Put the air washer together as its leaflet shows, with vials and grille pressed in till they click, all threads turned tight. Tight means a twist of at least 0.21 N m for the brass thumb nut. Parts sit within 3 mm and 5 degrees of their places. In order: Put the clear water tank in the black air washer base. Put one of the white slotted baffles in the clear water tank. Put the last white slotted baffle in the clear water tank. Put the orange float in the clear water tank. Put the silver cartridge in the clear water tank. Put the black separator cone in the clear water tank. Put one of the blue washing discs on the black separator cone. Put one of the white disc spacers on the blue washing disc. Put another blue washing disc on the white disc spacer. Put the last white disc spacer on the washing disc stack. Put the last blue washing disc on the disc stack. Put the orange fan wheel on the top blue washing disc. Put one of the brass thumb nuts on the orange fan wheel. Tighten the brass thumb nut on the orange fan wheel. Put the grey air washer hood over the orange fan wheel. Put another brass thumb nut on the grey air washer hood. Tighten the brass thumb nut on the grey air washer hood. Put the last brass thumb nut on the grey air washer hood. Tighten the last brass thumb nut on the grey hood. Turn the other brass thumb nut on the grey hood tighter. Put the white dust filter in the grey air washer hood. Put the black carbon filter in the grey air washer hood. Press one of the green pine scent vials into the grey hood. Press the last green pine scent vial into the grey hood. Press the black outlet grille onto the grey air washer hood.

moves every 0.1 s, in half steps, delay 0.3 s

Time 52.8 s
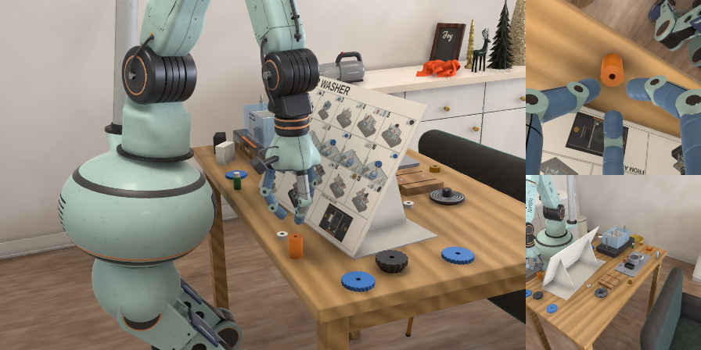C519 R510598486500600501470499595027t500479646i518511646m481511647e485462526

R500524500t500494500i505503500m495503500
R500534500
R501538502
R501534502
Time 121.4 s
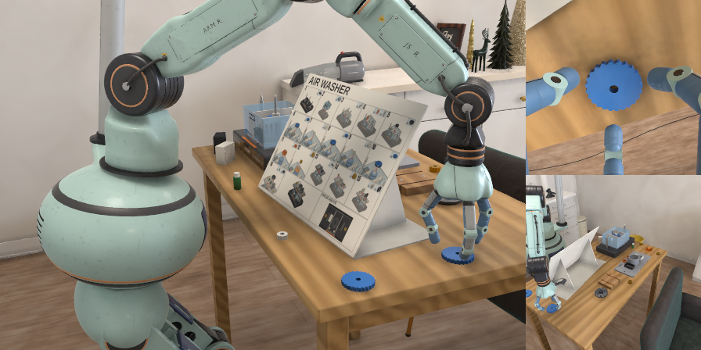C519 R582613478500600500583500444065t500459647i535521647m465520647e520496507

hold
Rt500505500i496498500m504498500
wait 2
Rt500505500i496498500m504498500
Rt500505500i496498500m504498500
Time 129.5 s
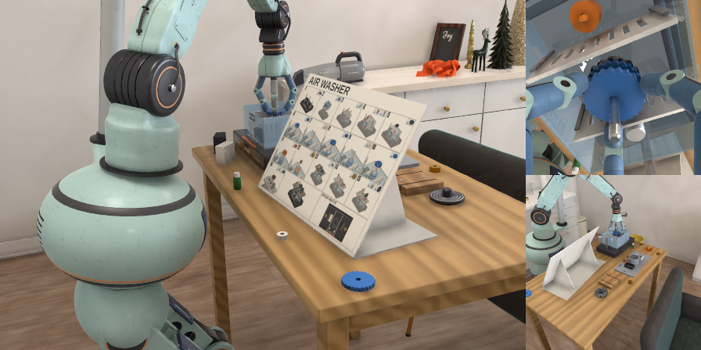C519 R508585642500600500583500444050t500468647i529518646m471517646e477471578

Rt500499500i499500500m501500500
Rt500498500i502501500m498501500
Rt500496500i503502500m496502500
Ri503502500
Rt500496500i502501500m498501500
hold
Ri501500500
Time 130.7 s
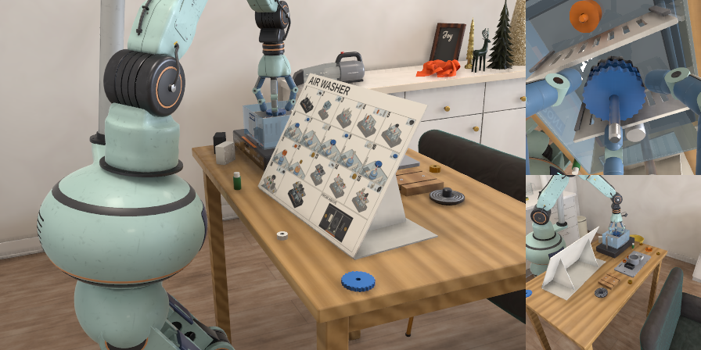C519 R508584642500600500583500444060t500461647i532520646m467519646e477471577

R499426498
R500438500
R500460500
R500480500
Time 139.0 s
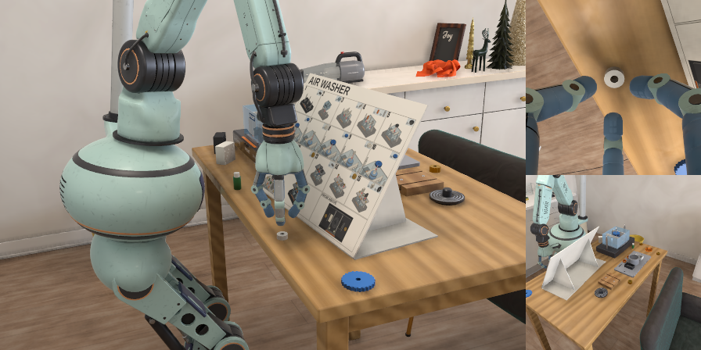C519 R504607506500600500583501444033t500475646i521512647m479512647e482470547

R500530500
R500514500
hold
hold
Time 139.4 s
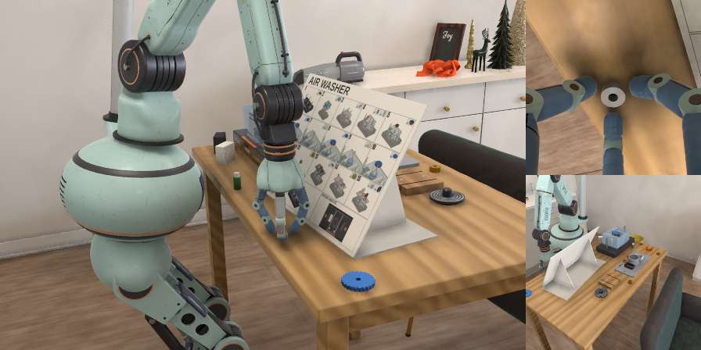C519 R505615506500600500583500444033t500475646i521512647m479512647e486475542

Rt500504500i496498500m504498500
hold
Rt500504500m504498500
Rt500504500i496498500m504498500
Rt500504500i496498500m504498500
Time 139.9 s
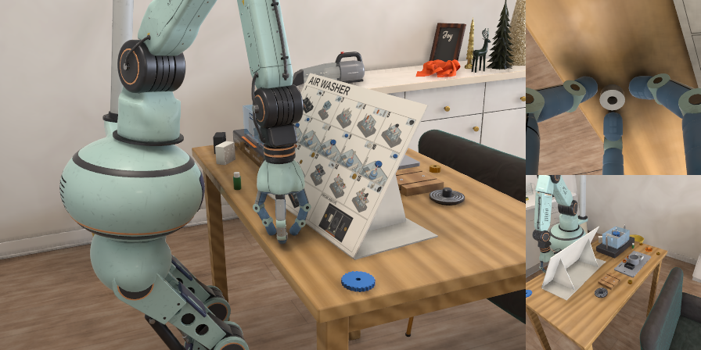C519 R505616506500600500583499444030t500477646i520512647m480511647e487475542

Rt500504500i496498500m504498500
Rt500504500i496497500m504498500
R500506500t500504500i498499500m502499500
Rt500502499i497498498m504498498
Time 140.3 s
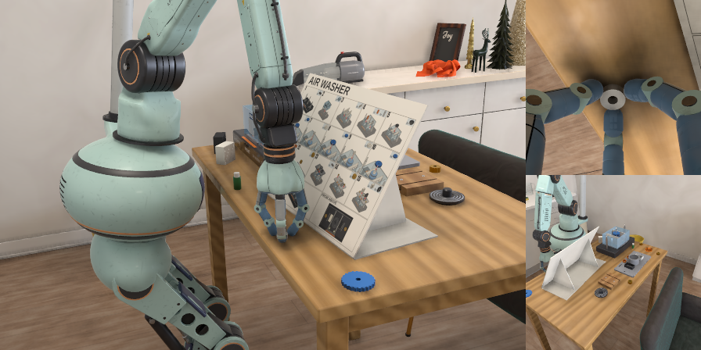C519 R505616506500600500583500444021t500482646i516509646m484509646e487475542

Rt500504498i494496497m507496497
R500500500
R500488500t500504498m505497497
R500462500i494497497
R500434500
R498414501
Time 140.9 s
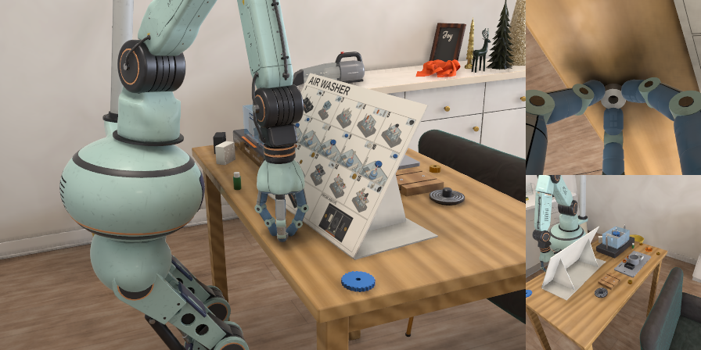C519 R505615506500600500583500444017t500483646i515508646m486508646e487475542

R500404503
R500398513
R500402530
R501410549
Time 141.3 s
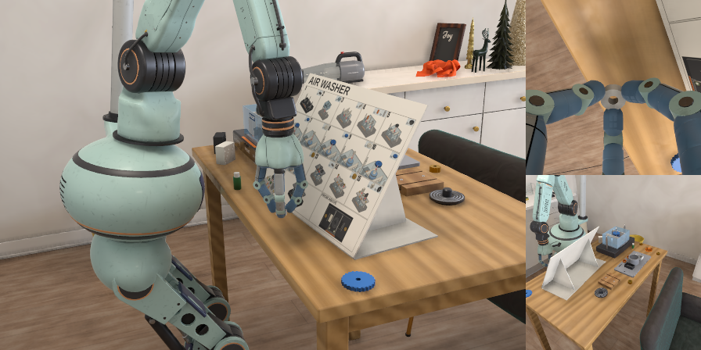C519 R505600506501600500582499443017t500483646i514508646m485508646e481468549

R503424568
R502438583
R502452593
R501464599
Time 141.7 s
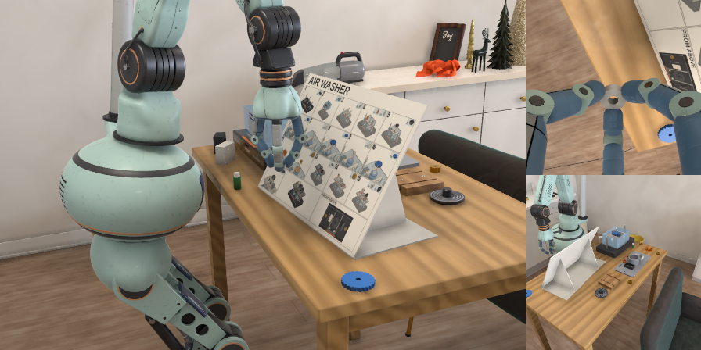C519 R505580514501600499583499444017t500483646i514508646m485508646e469457563

R502472603
R503480605
R501486606
R501490606
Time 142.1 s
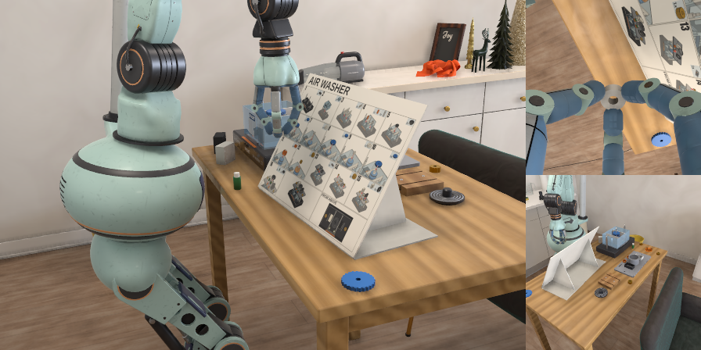C519 R505570534500600499583499444017t500483646i514508646m485508646e457452579

R503492608
R504494609
R503494608
R503492605
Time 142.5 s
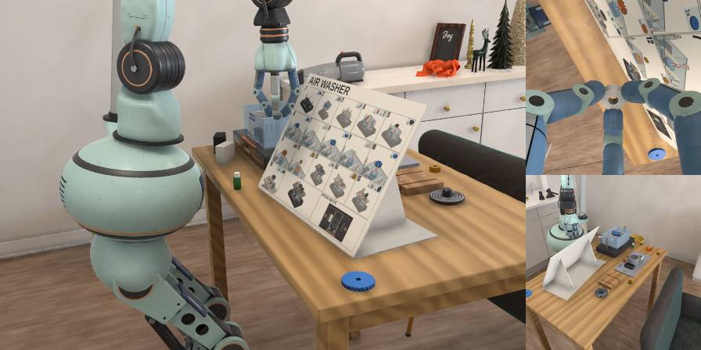C519 R506566557500600499583499444017t500483646i514508646m485508646e446450588

R503492608
R504492609
R504492609
R503492608
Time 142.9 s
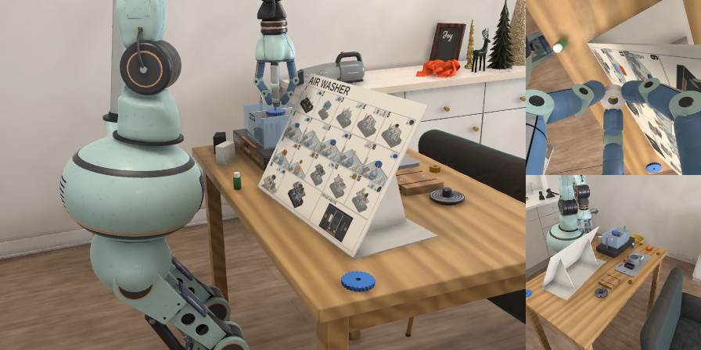C519 R507565580500600498583499444017t500483646i514508646m485508646e438449587

R504492609
R502492610
R502494610
R504496609
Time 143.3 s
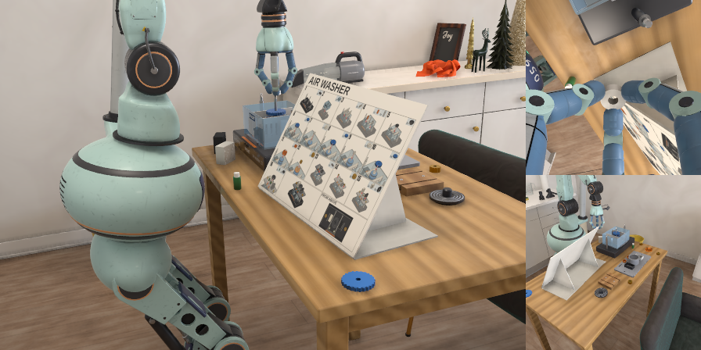C519 R507563603500600498583499444017t500483646i514508646m485508646e439449583

R504498609
R501512599
R500532584
R501542559
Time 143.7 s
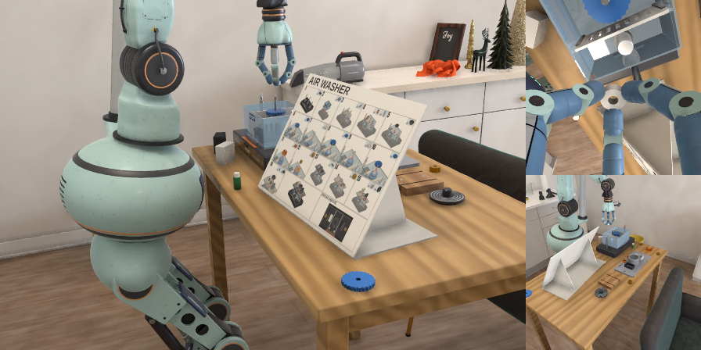C519 R508561629500600498583499444017t500483646i514508646m485508646e450450587

R501538529
R500526510
R500512503503500500500
hold
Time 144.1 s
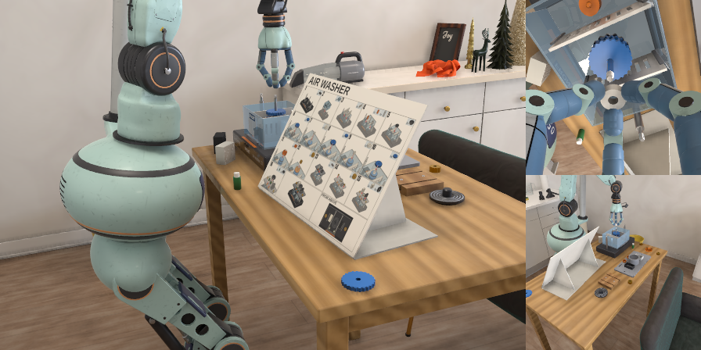C519 R508568641500600499583499444017t500483646i514508646m485508646e457452593

hold
hold
R497504500
R494508499
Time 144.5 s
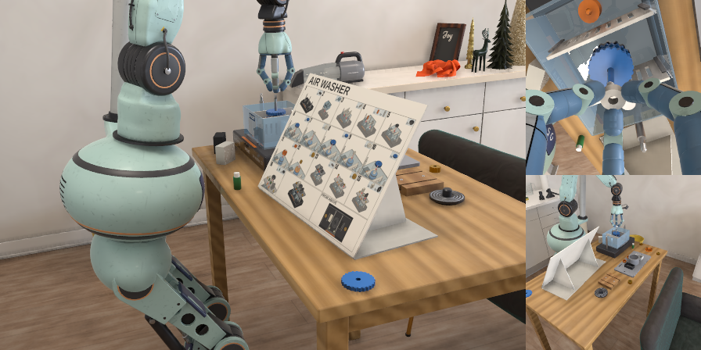C519 R508570642500600500583500444017t500483646i514508646m485508646e459453595

R496510498
R499510498
R500510500
R501510502
hold
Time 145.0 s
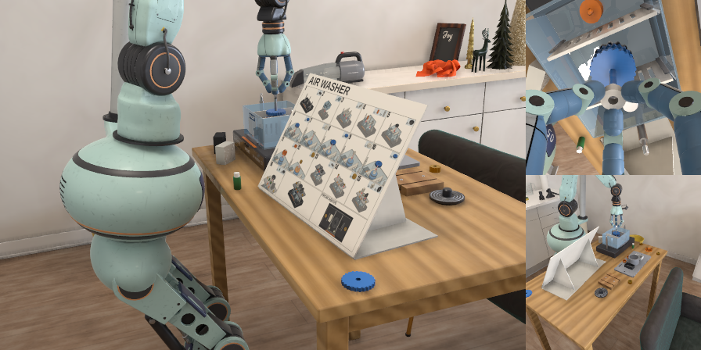C519 R508572642500600500583500444017t500483646i514508646m485508646e459453595

R500502500
hold
hold
R500508500i495497498m504497498
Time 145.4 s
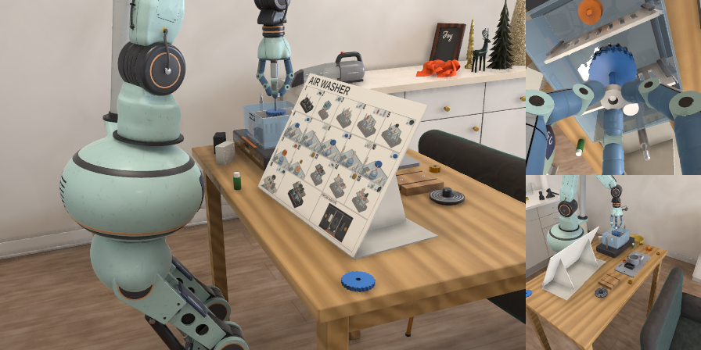C519 R508573642500600500583500444017t500483646i514508646m485508646e460454596

R500520500
R500534500
R500542500
R500534500
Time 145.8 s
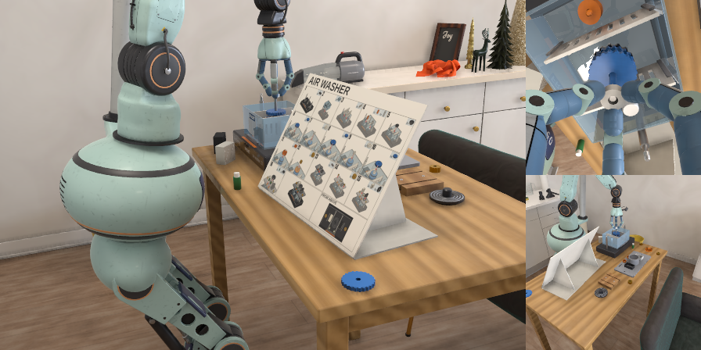C519 R508574642500600500583500444017t500483646i514508646m485508646e460454597

R500524500
R500512500
hold
hold
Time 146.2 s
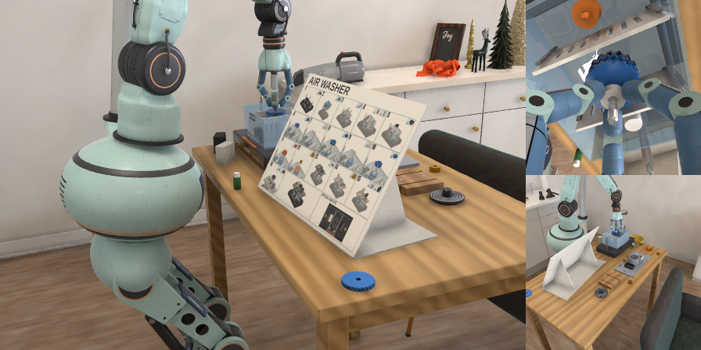C519 R508582642499600500583500444017t500483646i514508646m485508646e465456600

Ri497498498m504498499
Rt500501500i499499500m501499500
Rt500499500i501501500m499500500
Rt500497500i503502500m497501500
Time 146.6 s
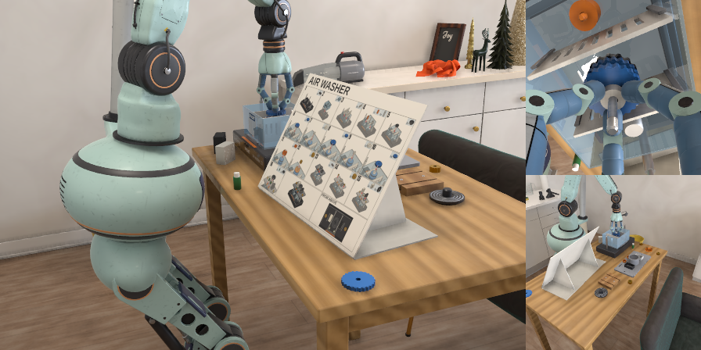C519 R508583642500600500583500444017t500483646i514508646m485508646e465456601

Rt500495500i504502500m496503500
Rt500483500i515508500m486509500
Rt500479500i519510500m482511500
hold
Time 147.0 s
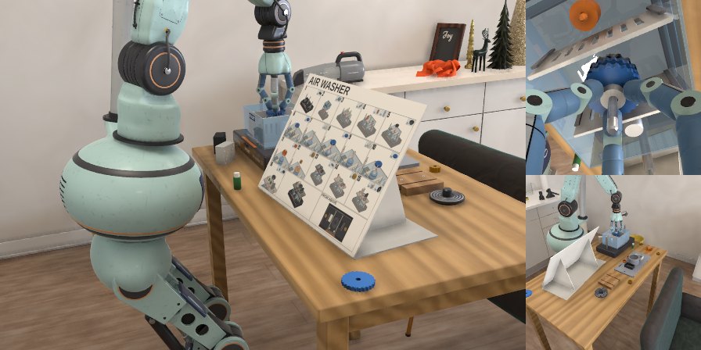C519 R508583642500600500583500444022t500481646i516510646m483509646e465456601

Rt500492500i509505500
hold
R500498500
R500486500
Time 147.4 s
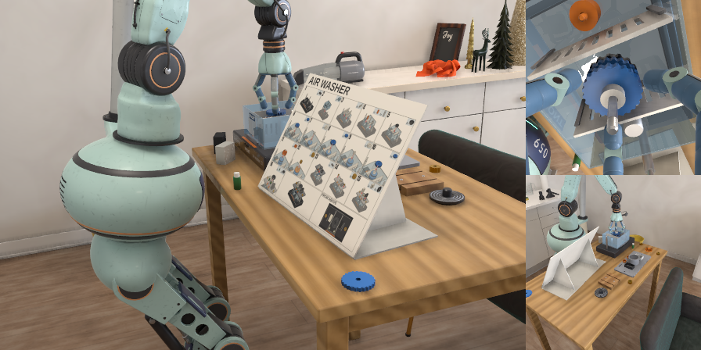C519 R508583642500600500583500444062t500460646i533519646m466519646e465456601

R500470500
R500444500
R500420500
R501402492
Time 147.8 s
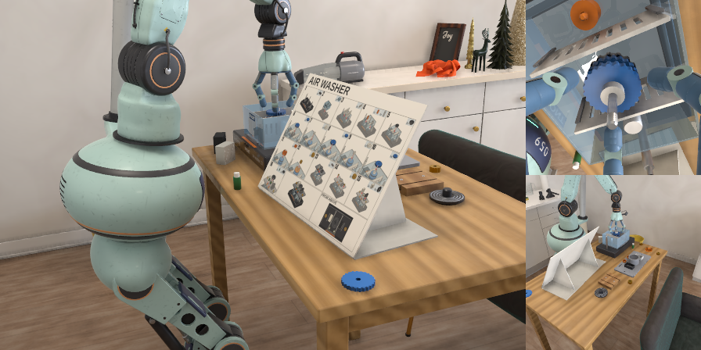C519 R508581642500600500583500444065t500459647i535520646m464520646e465456600

R507398482
R517408460
R530422436
R538444420
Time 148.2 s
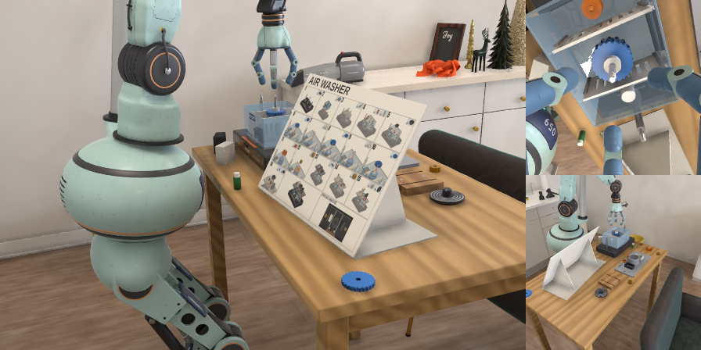C519 R508563641500600500583500444065t500459647i535520646m464520646e456452593

R542460409
R545474402
R546484401
R548492400
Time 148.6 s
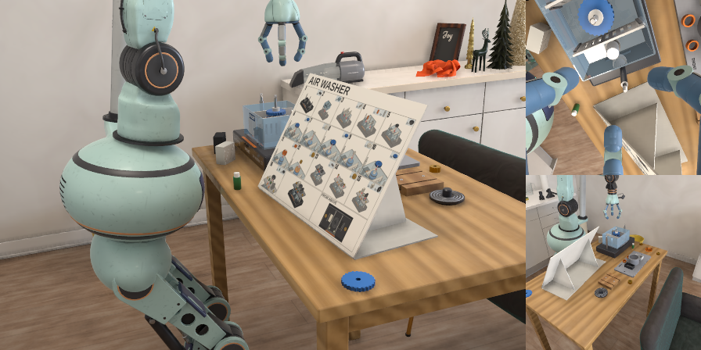C519 R514548626500600501583501444065t500459647i535520646m464520646e447450585

R548496397
R547498395
R546500394
R543500393
